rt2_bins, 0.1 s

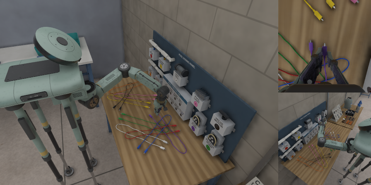R 721 -109 53, -2 18 -98, 99 12 0, 12. Base. Camera 225 -991 1072, 28 72 -63, 93 -36 0

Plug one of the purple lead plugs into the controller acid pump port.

0 111 131 136 128 128 109 255 128 128 128
